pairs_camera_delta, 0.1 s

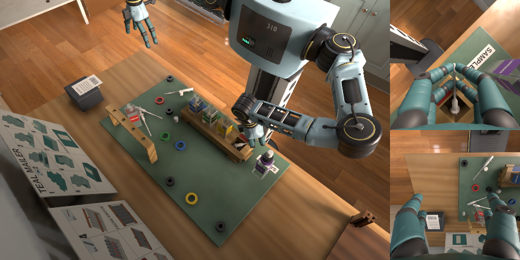R -214 -376 963, 0 56 83, 70 59 -40, 112, tips 19 -66 131, 19 66 131, -19 66 131, -19 -66 131. L 242 42 930, 39 52 76, -1 83 -56, 0, tips 19 6 131, 19 -9 131, -19 -8 131, -19 7 130. Base. Camera 1659, 1 -56 -83

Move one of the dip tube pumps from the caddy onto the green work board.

R: position x=+0 y=+0 z=+0 rotation rx=+0.0 ry=+0.0 rz=+0.0 | L: position x=+0 y=-3 z=-5 rotation rx=+0.0 ry=-0.1 rz=+0.0 thumb thumb_x=+0 thumb_y=-5 thumb_z=-2 index index_x=+0 index_y=+9 index_z=-3 middle middle_x=+0 middle_y=+6 middle_z=-3 ring ring_x=+0 ring_y=-4 ring_z=-2 | base forward=+0 left=+0 turn_left=+0.0
